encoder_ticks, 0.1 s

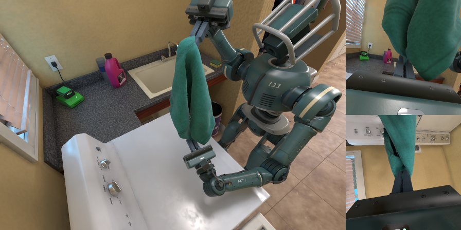R joints 140 9 -83 56 -83 79 -149, 521 16 1512, 76 34 -55, -42 91 0, 3. L joints 48 12 -18 67 -51 77 -73, 554 39 1173, -9 -93 35, -100 9 -1, 3. Torso joints 424. Base. Camera 761 367 1686, -29 -64 -71, -87 48 -8
3644,2152,1107,2683,1109,2947,353,3,2598,2182,1844,2808,1473,2922,1220,3,424,0,0,2048

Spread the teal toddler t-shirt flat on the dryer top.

3636,2177,1104,2714,1108,2948,359,6,2608,2208,1830,2842,1443,2900,1240,5,424,0,0,2048
